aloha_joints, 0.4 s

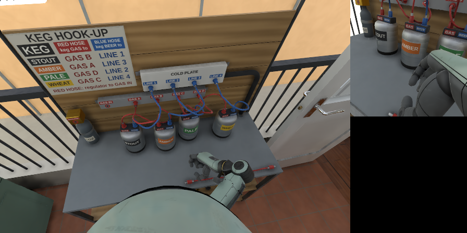R joints 50 1 98 51 -103 -48, 417 -124 116, -10 50 -86, 95 31 7, 14, tips 22 33 128, 23 80 130, 7 52 89, -13 48 80. Torso joints 692. Base. Camera 106 -6 946, 63 -5 -78, -9 -100 0
[0.866, 0.011, 1.715, 0.886, -1.801, -0.840, 0.12, 0.022, 0.033, 0.128, 0.023, 0.080, 0.130, 0.007, 0.052, 0.089, -0.013, 0.048, 0.080, 0.692, 0.000, 0.000, 0.000]

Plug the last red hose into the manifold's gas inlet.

[0.914, 0.058, 1.470, 0.832, -1.724, -0.930, 0.12, 0.022, 0.033, 0.128, 0.023, 0.080, 0.130, 0.007, 0.052, 0.089, -0.013, 0.048, 0.079, 0.692, 0.000, 0.000, 0.000]
